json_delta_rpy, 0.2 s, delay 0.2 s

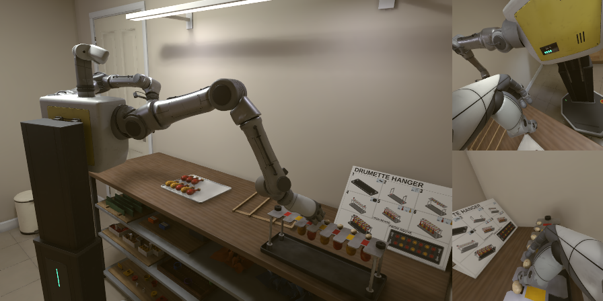R 197 -902 175, 66 -21 -72, -31 -95 0, 21, tips 14 23 134, 16 74 136, 7 47 78, -11 43 71. L 373 -67 388, 0 0 -100, 79 61 0, 35, tips 14 -25 134, 25 -77 136, 7 -76 135, -11 -44 71. Base. Camera -832 -964 691, 89 36 -27, 38 -92 2

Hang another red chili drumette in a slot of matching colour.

{"right": {"position": {"x": 16.1, "y": 18.5, "z": 9.9}, "rotation": {"roll": 2.2, "pitch": -0.3, "yaw": -3.8}, "grip": 0.13, "thumb": {"thumb_x": 1.3, "thumb_y": 1.9, "thumb_z": 1.4}, "index": {"index_x": 0.0, "index_y": 3.4, "index_z": 0.8}, "middle": {"middle_x": -0.9, "middle_y": -0.1, "middle_z": 0.7}, "ring": {"ring_x": 0.0, "ring_y": 0.0, "ring_z": 0.9}}, "left": {"position": {"x": -0.2, "y": 0.4, "z": 0.1}}}
